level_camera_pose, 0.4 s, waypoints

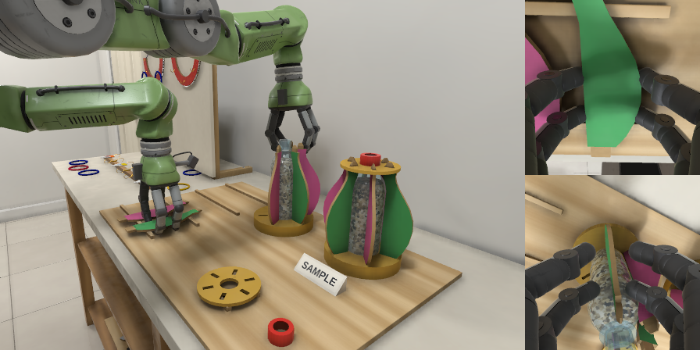R 70 149 749, 9 100 -2, 90 -9 -43, 26, tips 18 -21 146, 18 21 146, -18 19 146, -18 -19 146. L -213 292 669, 0 100 0, 61 0 -80, 38, tips 19 26 146, 18 -28 146, -18 -28 146, -18 26 146. Base. Camera 1066, 0 27 96, 100 -1 0
R518537437509600498590491457026t500500500i500500500m500500500r500500500 L447573417500600500561500420038t500500500i500500500m500500500r500500500 B500500500

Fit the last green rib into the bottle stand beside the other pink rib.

R518531438509600498590491457024t500501500i500499500m500502501r500499500 L447566418501600499560499420024t500480493i500530489m500530489r500472489
